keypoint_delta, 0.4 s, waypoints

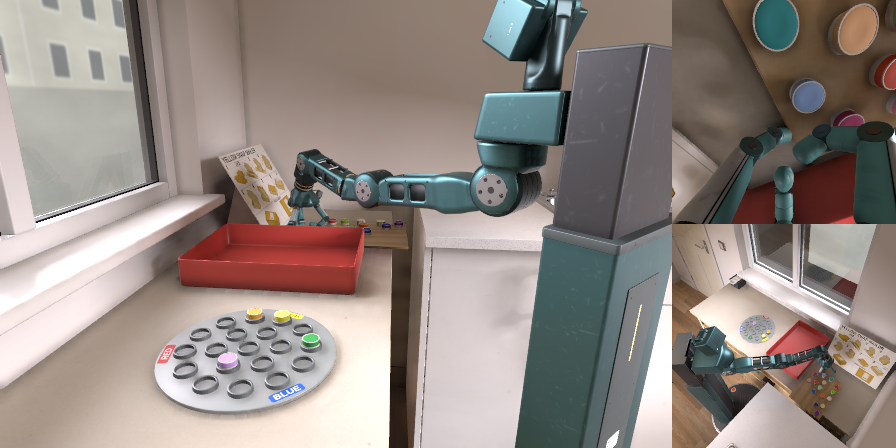R -96 405 1287, 7 99 -12, 49 -14 -86, 11, tips 0 2 152, 17 10 112, -17 10 112. Base. Camera 1239, 0 27 96, 100 1 0

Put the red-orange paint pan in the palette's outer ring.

R501495496502501497506497490t500501500i500500500m500500500 B500500500
